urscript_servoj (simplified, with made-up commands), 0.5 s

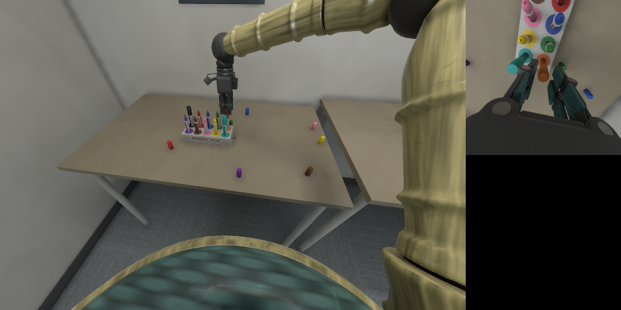R joints 129 5 54 83 -46 -71 -32, 761 132 155, 0 -1 -100, 100 -1 0, 30. Torso joints 449. Base. Camera 130 11 518, 68 10 -72, 14 -99 0
servoj([2.2432, 0.0913, 0.9474, 1.4569, -0.7963, -1.2330, -0.5522])
rq_move(187)
set_torso([0.449])
set_base([0.000, 0.000, 0.0000])

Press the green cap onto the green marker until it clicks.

servoj([2.1849, 0.0661, 0.9448, 1.3048, -0.8012, -1.2901, -0.6450])
rq_move(181)
set_base([0.000, 0.000, 0.0002])
